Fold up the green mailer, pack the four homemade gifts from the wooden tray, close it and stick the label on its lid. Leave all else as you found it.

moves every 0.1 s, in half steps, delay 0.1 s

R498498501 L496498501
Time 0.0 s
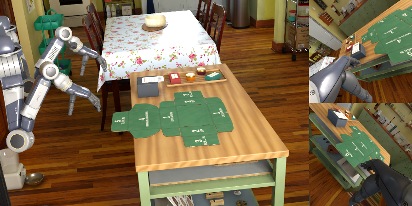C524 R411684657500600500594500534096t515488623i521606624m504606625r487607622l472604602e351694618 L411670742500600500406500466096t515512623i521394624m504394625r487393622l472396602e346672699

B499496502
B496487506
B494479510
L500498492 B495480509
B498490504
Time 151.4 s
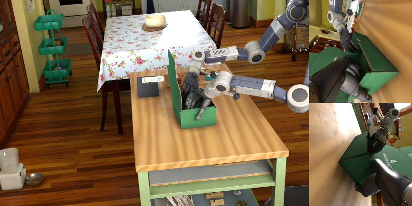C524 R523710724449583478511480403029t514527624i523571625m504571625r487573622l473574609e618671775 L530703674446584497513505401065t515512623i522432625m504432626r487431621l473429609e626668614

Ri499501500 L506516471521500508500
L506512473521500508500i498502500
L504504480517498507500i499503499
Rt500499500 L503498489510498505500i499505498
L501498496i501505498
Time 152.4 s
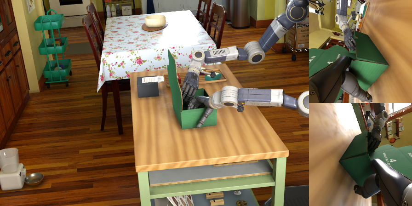C524 R523710723449583478511481403036t515522624i521572626m504572625r487573622l472575609e618671775 L531706668440579509513521403064t515511623i522433624m504432626r487431621l473429609e636674614

Lt504473504i498500501m500513495r500512496l500512499
Lt503471503m501512495r501512496l501512498
Ri500500499 Lt503468498i499501500m500498500r501512495l503511497
Lt504467494i500510499m500506501r501511494l504510496
Lt503467491i501513496m500512493r501511494l504510496
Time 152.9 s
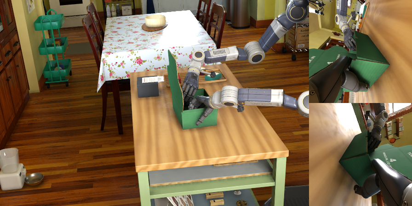C524 R523710723450583478511481403036t515522624i521572626m504572625r487573622l472575609e618671775 L531706668440579509513521403031t519482627i521433626m505439624r487444618l474444607e636674614

Lt501467490i501513496m501513493r502511494l504509495
Lt500467490i501513496m500509494l503509495
Rl501499500 Li500513495m500506497l503509495
Li499512495l503509495
Lm500504498
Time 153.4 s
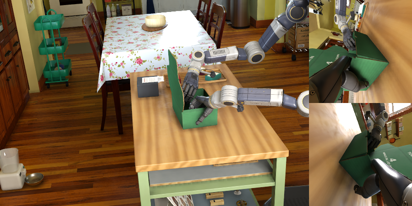C524 R523710724450583477511480403036t515522624i521572625m504572625r487573622l472575609e618671775 L531706668440580508512519403020t520478626i524442624m504444622r488447616l476450605e635673614

Ri500500501
Lt499472493i498508497m500499501r500503499l501505498
Rl500499501 L503498497503500503500t495481496i496499501m500495503r500491505l496491504
L505498494499498504500t496474494i496502500m500497502r500492505
Ri500500499 L504498493t498472492i497507498m501502500r500497502l497495502
Rl499500500 L504500493499500502500
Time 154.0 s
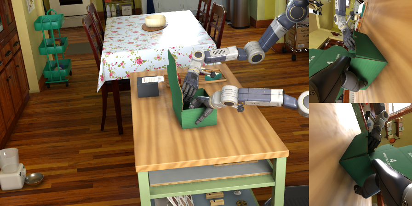C524 R523710724450583477511480403036t515522624i521572626m504572625r487573622l473575610e618671775 L531706667439579507513518402020t517473626i521438626m504439625r488440621l474443608e636674614

L503502495498500501500t502478493r500503499l501501500
L503502495
Rl500500499 L501508496503500497500
L500518494506500492500
L500522494507502489500
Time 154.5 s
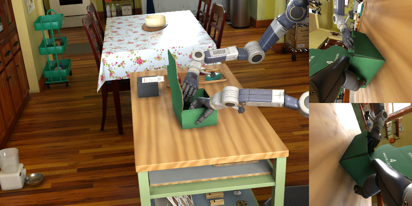C524 R523710724450583478511480403036t515522624i521572625m504572625r487573622l472575610e618671775 L531707665439579507512518402014t516469625i521440626m504439625r487440621l474441609e636674614

L500524494509502487500t504483495i500506498r500503499l501503499
L500522494511502486500
L498518494514504485500t507485496m499503499
Ri500500501 L498516494511502488500
L501514496i500503499r501504498
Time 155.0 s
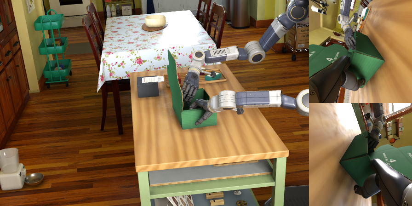C524 R524710724449583477511480403036t515522624i521573625m504572625r487573622l472575609e617671775 L531709665447583516511525404009t514465624i521442625m504440624r487439621l475437609e633672614

hold
Ri500499500l501500501
Lt505491498i500503500m500499500r500500499l500501500
Lt503500500i500507497m500496499r501496499l499493501
Rl500499500 Lm501496499
Ri500500499 Lm501496499r502495500l500493500
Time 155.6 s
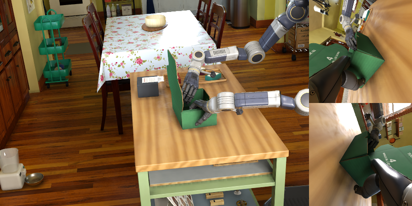C524 R523710724449583478511480403036t515522624i521572626m504572625r487573622l473575610e618671775 L531709664449584517512527404011t515465624i522441625m503438625r488436620l475434610e632672614

Rl499500500 L504508499501500498500t501498500m500496499r501494501l501493500
Rl499500499 Li499507498m499496500r500494501l502494500
Lm499495501r499494501l502496500
Lm500494501r499494501l501497500
hold
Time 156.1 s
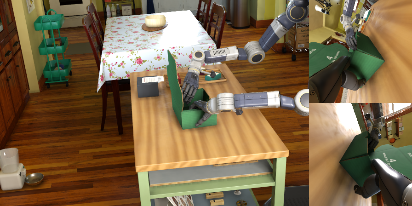C524 R523710724449583478511480403036t515522624i521572625m504572625r487573622l472575609e618671775 L531709664450584518512528405016t516467625i522441625m503431624r489428621l476424610e632672614

Rl500499500
Ri500500501
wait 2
Rl500499501 Lm499495500r499493499l498496500
L504504499498498499500t501498500
L506502498496496499500l499496500
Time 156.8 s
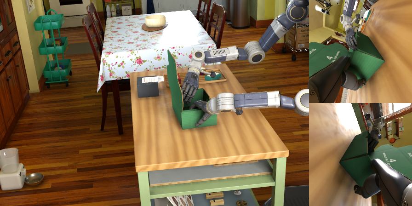C524 R523710724449583478511480403036t515522624i521572626m504572625r487573622l472575609e618671775 L531709664450584518512528405019t516467625i522441625m503426624r488423621l476421610e632672614

L506502498t501499500l500496500
L506502498l500496500
Ll499495499
Ri500500499
Rl500499499 Lt502488497i499510497
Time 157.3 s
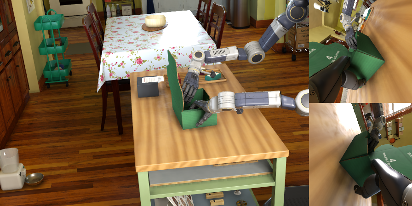C524 R523710723449583478511481403036t515522624i521572626m504572625r487573622l472575610e618671775 L532709664450585516514527405021t516467625i522441625m503422624r487417620l475414610e633672614

Lt504475491i499513495
Rl500498499
hold
Lt504481492i499513494
hold
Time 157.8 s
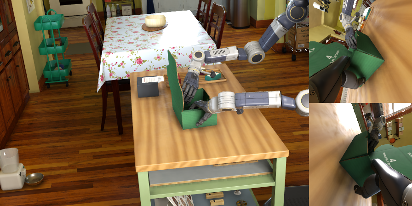C524 R523710723450583478511481403036t515522624i521572625m504572625r487573622l472575609e618671775 L532710664450585515515526405016t516463625i522442625m503422624r487417620l474411609e633672614

Rl501499501
Ri500500501
hold
Rl500499500
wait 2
Rl499499500 L504502501497500505500
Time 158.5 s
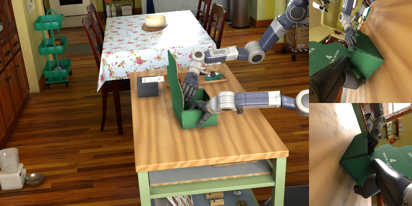C524 R523710723449583477511480403036t515522624i521572626m504572625r487573622l473575609e618671775 L532710664450585515515526404015t517463624i522443624m503422624r487417620l474411609e633672614

L506502500496500507500
L506506500496500507500
L504510501494500508500
Ri500500499 L504520501493500511500
L507528502493500511500
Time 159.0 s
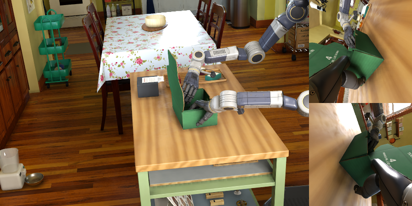C524 R523710724449583477511480403036t515522624i521572626m504572625r487573622l472575609e618671775 L532709663446583511515523404014t518462624i523443624m503422624r487417620l474411609e635673614

L507536502493500511500
L507542502493502511500
L507544502e516516510
L507548502493504512500e517516509
hold
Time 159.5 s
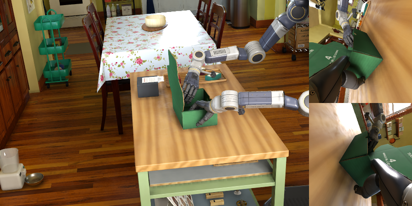C524 R524710724449583477511480403036t515522624i521572625m504572625r487573622l472575609e617671775 L532710663445583509517522404013t517460623i523442624m503422624r487417620l474411609e635674614

hold
Rl500499499 L505546503493504512500
hold
hold
hold
R500504494501498502500t500494501i500505501m500506501r500505499l500504500 L506538505493504511500t503488495i498510496
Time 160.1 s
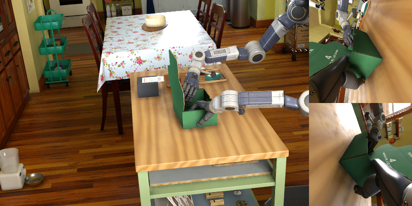C524 R524709724449583477511480403036t515522624i521572625m504572625r487573622l473575608e617671775 L532710663445583509517522404013t517460623i523442624m503422624r487417620l474411609e635673614

R501504489499496504500t500492501i500508501m500508501r500508499l500509501 L506526507492504509500t501496499i499503499
R503496489501496504500i500507500m500507500 L506508507492506507500t500501500i500499500m500499500r500499500l500499500
R507480494504496501500l500504500 L509482508492504507500t500502500i501498500m500498500r500498500l500498499
R515444500506498498500 L513444509493502504500t501503500i501497500m500496500r500496500l500496499
R522410504507500496500 L516408506494502502500t500504500i500496500m500495500r500495500l500495498
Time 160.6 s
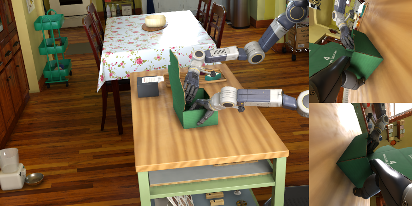C524 R524707722449583477514482403051t514514625i521580625m504580625r487581621l473583609e618671775 L533708664447584507515517403018t516463623i523439625m503421624r487416620l474412609e635672613

R523406506507500494500 L524402503495502497500t499519501i499483501m500488501r500489501l499491497e484464469
R514420512503504491500 L528412496499498490500t499521501i499483501m501490501
R499446546501524489500 L530430476507486481500i498487500m501495500r500496501l498493497
R486468584498546488500 L534446454513474473500t499508500m501502500r500503500
R478482615498562488500e525504534 L543458427520458463500t499504500m501505500r500505500l499499500
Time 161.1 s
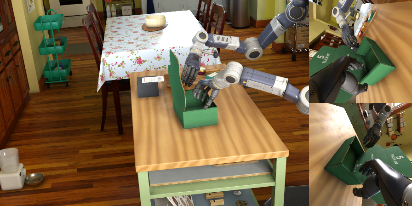C524 R526687730453587487501485401052t514514625i521580625m504580625r487581621l473583609e616667781 L540685661456590505523516404054t516484624i522421625m504409625r487405622l473404607e633665605

R477488630498570488500e525504534 L549464406524448455500m500506500r500506500l499501501
R479494630496570487500e521502527 L547476406525448457500m500506500r500506500l499503501
R477498624496568487500 L538490419523456464500m500506500r500507500l500505502
R474502623498568486500 L522498454512474478500r500507500l500504501
R472504623498568486500 Ll499501500
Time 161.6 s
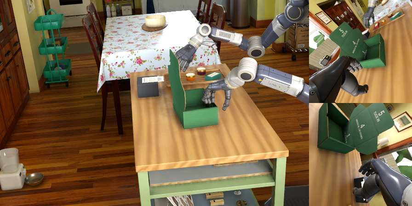C524 R520685765465593511439487421052t514514625i521580625m504580625r487581621l473583609e622668789 L552679639487598512566518427052t515487625i521420625m504418625r487415622l473410609e643664598

R473506625498568488500 L501500502499500498500l499502500
R474508623498566488500 L501500502500500500500l500504500
R476514616498562488500 Ll499502499
R479522604498556488500e469462509
R486524577500542492500e475468506
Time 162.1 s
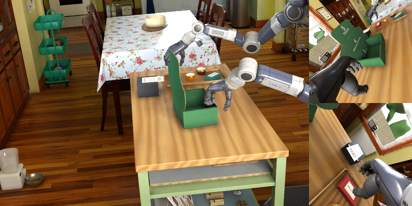C524 R514688799489597523404496472052t514514625i521580625m504580625r487581621l473583609e618662792 L552679638488599513568517428052t515487625i521420625m504420625r487419622l473418611e643664598

R490522549501528496500e481478499 Ll500500499
R495516526501516498500
R500508513501508498500
R501502504
hold
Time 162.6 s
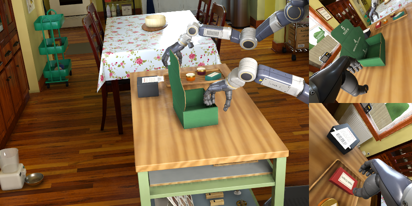C524 R512693810498597525400500492052t514514625i521580625m504580625r487581621l473583609e614657793 L552679638488599513568517428052t515487625i521420625m504420625r487419622l472418609e643664598

hold
hold
R502500499
R502502499
hold
R504500499
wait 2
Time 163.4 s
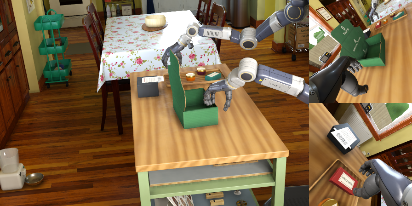C524 R512693810498597525400500491052t514514625i521580625m504580625r487581621l473583609e614657793 L552679638488599513568517428052t515487625i521420625m504420625r487419622l472418609e643664598

hold
Rt500497500i500504501m500502500r500499500
Rt500489501i501512502m500508501r500487496l501493500
Rt501481500i502520500m501517501r502465477l504471493
Rt501479498i502518498m502521500r502462458l506457472
Rt501485497m502517499r499476456l505466456
Rt500492498i501506499r501493470l502486463
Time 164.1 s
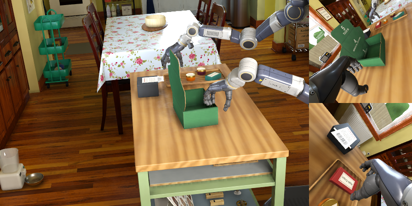C524 R512693810498597525400500491088t515495625i523600626m505597626r489546597l477552600e614657793 L552679638488599513568517428052t515487625i521420625m504420625r487419622l472418609e643664598

Rl500499480
Rl501501495
Rt500509501i500497501m500496500r500501498l500501496
R506506498t500512501i500489500m500488500
R509512495498500501500t500513501i500489500m500488500
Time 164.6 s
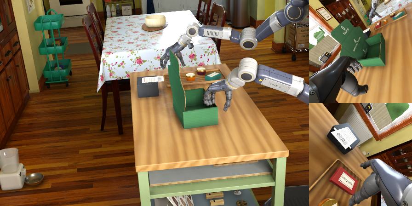C524 R512693810498597525400500491096t515490624i524603625m506605625r490540567l479538562e614657793 L552679638488599513568517428052t515487625i521420625m504420625r487419622l472418609e643664598

R508518493t500506500i500491499m500488500
R507518496t500506500m500495500
R507522496498500501500t500502500m500499500
R507522496t500508500i500496500m500498500r500500499l501500499
R505524496t500501500i500499500m500499500l501500500
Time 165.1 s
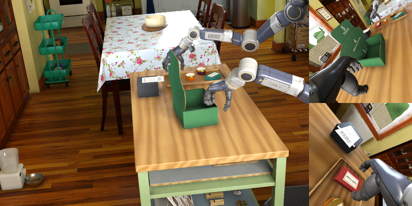C524 R513698808498597524400500491072t515504624i523591625m506591625r490540566l478539559e616660792 L552679638488599513568517428052t515487625i521420625m504420625r487419622l472418609e643664598

R504526499i500499500m500498500
R502528499
R502528499
R502524499
R504518501
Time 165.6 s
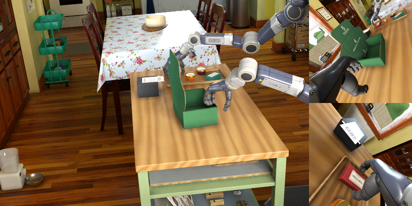C524 R513706808498597523400500492069t515505624i523589625m506589625r490540566l479539559e617662790 L552679638488599513568517428052t515487625i521420625m504420625r487419622l472418609e643664598

R502510501
hold
R502500499
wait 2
Rt500509500i500491500m500492500
Rt500512500i500487500m500488500
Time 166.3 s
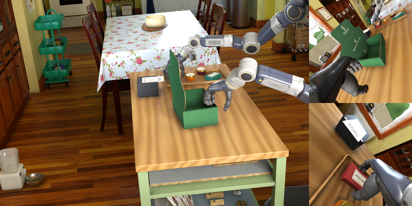C524 R513709808498597523400500492069t515505624i523589625m506589625r490540566l479539559e617663790 L552679638488599513568517428052t515487625i521420625m504420625r487419622l472418609e643664598

Rt500512500i500487500m500488500
Rt500499500i500501500m500501500
Rt500504500i500501500m500501500
Rt501509499i500499500m500499499r500500497l500500498
Rt501511499i500495500m500496499l501500497
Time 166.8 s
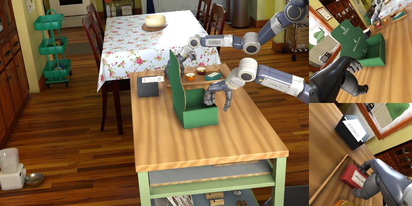C524 R513709808498597523400500492054t515513624i524581625m506581626r490540566l479539559e617663790 L552679638488599513568517428052t515487625i521420625m504420625r487419622l472418609e643664598

Rt500509499m500495499r500500497
R504482499t500511499i499492499m500492499r500500497l501501497
R504454499i499492499
R503436497500498500500r500500497l500500498
R505436488500496500500r500501497l500500498
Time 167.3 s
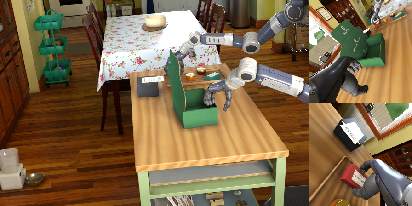C524 R514703808498597523400500491050t515514624i523579625m506579625r490540561l479540555e617662791 L552679638488599513568517428052t515487625i521420625m504420625r487419622l472418609e643664598

R508444464500486500500
R513452433500472500500
R520458402500460500500t501512499m500495499r500501498l500501498e504508499
R524460378500450500500e503508495
R528466364499444498500e494506487
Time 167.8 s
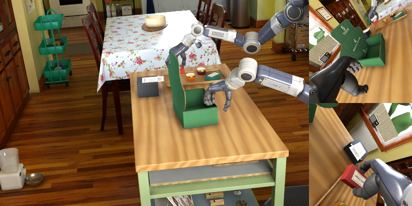C524 R516689791492597522405499467050t515514624i523579625m506579625r490541557l479540552e618662791 L552679638488599512568517428052t515487625i521420625m504420625r487419622l472418609e643664598

R529472355499440498500r499501499l500501499e488502481
R528480358500438500500e483498478
R524488365500442500500
R523494374498446499500
R522498380498450499500
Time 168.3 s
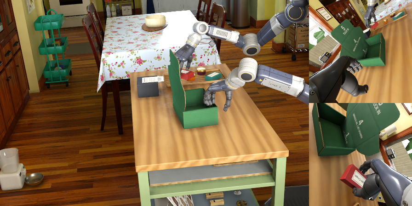C524 R523684753481597516437500423050t515514624i523579625m506579625r490542556l478542551e615663786 L552679638488599513568517428052t515487625i521420625m504420625r487419622l472418609e643664598

R524500386500452500500
R524500386500452500500
R522500385499452498500
R522502385499452498500
R522502387498450501500e464472450 L502498501
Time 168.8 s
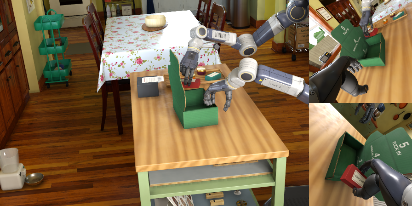C524 R528684720477597506479501402050t515514624i523579625m506579625r490542556l478542551e608661776 L552679638488599513568517428052t515487625i521420625m504420625r487419622l472418609e643664598

R520504387498450501500e464468444
R519504404498458501500e468470443
R515502433500472500500
R509500466500486500500
R505500490498494501500
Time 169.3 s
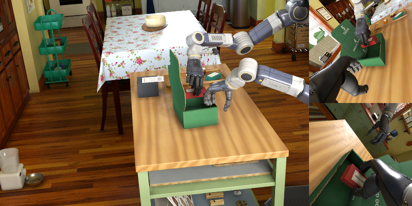C524 R533685694477597497516501401050t515514624i523579625m506579625r490542556l478542551e600653762 L552679638488598513568517428052t515487625i521420625m504420625r487419622l472418609e643664598

hold
hold
hold
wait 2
R501498504
hold
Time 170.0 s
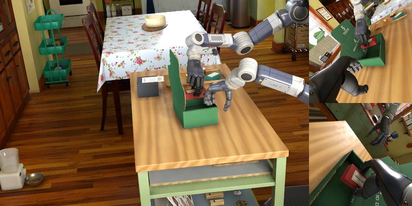C524 R533686694477597496517500401050t515514624i523579625m506579625r490542556l478542551e599653761 L552679638488598513568517428052t515487625i521420625m504420625r487419622l472418609e643664598

hold
hold
R503518503
R502538501
R502558501
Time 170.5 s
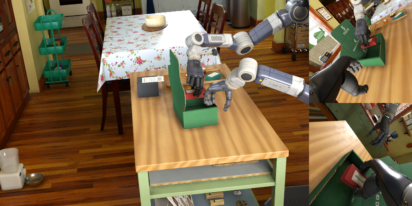C524 R533687694477597496517500401050t515514624i523579625m506579625r490542556l478542551e600654761 L552679638488598513568517428052t515487625i521420625m504420625r487419622l472418609e643664598

R502568501
R503566503
R503556503
R502544501
R502534501
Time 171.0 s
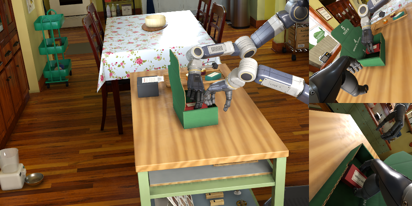C524 R533704694477597496517500401050t515514624i523579625m506579625r490542556l478542551e603659759 L552679638488599513568517428052t515487625i521420625m504420625r487419622l472418609e643664598

R502522501
R502514501t500512499i500494500r500501499
R502506501
R503504503
hold
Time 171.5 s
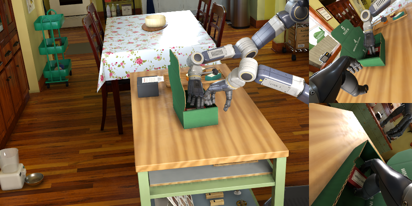C524 R533710694477597496517500401050t515514624i524579626m506579625r490543556l478542551e604660758 L552679638488598513568517428052t515487625i521420625m504420625r487419622l472418609e643664598

hold
R502498501500500500500
hold
hold
hold
R502498501
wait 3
Rt500509499i500496499m500497499
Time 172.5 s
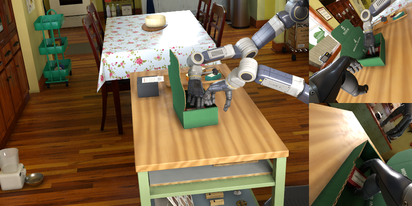C524 R533710694477597496517500401050t515514625i524579626m506579625r490543556l478542551e604660758 L552679638488598513568517428052t515487625i521420625m504420625r487419622l472418609e643664598

Rt500502500i500499500m500499500
Rt500499500i500501500m500501500
Rt500498500i500502500m500502500
Rt500497500i500503500m500503500
Rt500497500i500503500m500503500
Ri500503500r500500501
Rt500499500r500499502l500499501
R503490503r500498506l501498505
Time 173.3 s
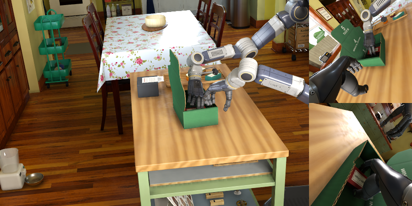C524 R533710694477597496517500401059t515509625i524583626m507583625r490543556l478542551e604660758 L552679638488598513568517428052t515487625i521420625m504420625r487419622l472418609e643664598

R503458503t500501500r500499504l500499504
R503426503r500499506l501499506
R502410501r500499505
R504412505500502500500r500498503l501499504
R508442519500512500500r500500502l500500502
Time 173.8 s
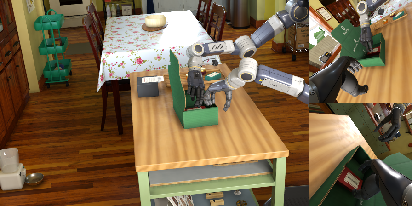C524 R533696694476597496517500401059t515510625i524584626m507584625r490541564l479539558e602658760 L552679638488598513568517428052t515487625i521420625m504420625r487419622l472418609e643664598

R513476538499524498500r500500501
R522490565499540498500
R529492587498556499500e556552562
R537494608496568499500
R541494621495578497500
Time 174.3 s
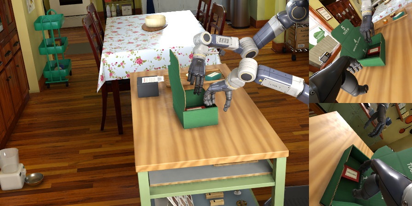C524 R536688708477597502487499401059t515510625i524584626m507584625r490540566l478539560e609665771 L552679638488598513568517428052t515487625i521420625m504420625r487419622l472418609e643664598

R541492630495586497500
R541494634498590499500
R541496636497588497500
R538496633497584497500
R535498623499578496500
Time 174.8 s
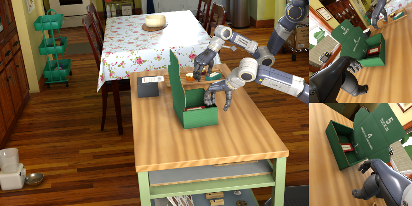C524 R548686744485598513419496441059t515510625i524584626m507584625r490540566l478539560e634680778 L552679638488598513568517428052t515487625i521420625m504420625r487419622l472418609e643664598

R532502614499574498500
R531506610499570498500
R532510607499568496500e521508500
R532512607497568497500
R530516608498568499500
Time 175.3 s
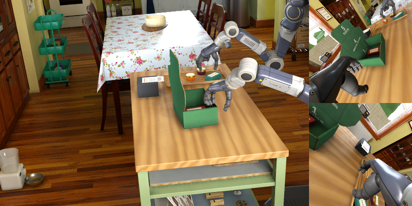C524 R557687775498599516400497507059t515510625i524584626m507584625r490540566l478539560e644685776 L552679638488599513568517428052t515487625i521420625m504420625r487419622l472418609e643664598

R530520608499568498500
R528520600499564498500
R523514577499550498500
R516508552499532498500
R509506529499518498500
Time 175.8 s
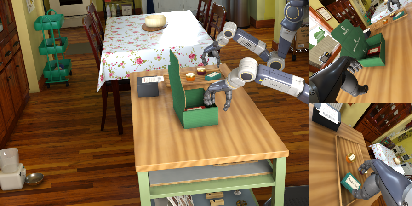C524 R565692802508599512422499562059t515510625i524584626m507584625r490540566l478539560e646686775 L552679638488599513568517428052t515487625i521420625m504420625r487419622l472418609e643664598

R504504513500508500500
R504500505
R502500501500500500500
hold
hold
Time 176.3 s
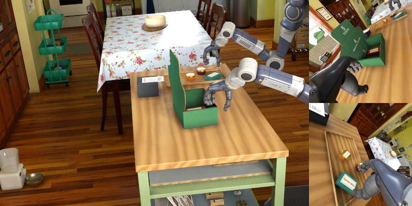C524 R566693806510599511428500569059t515510625i524584626m507584625r490540566l478539560e645685776 L552679638488599513568517428052t515487625i521420625m504420625r487419622l472418609e643664598

R502498499
Rt500499500i500501500m500502500
R502508499500502500500t500497500i500503500m500503500
R504522499
R506538498500502500500
R504550499500504500500
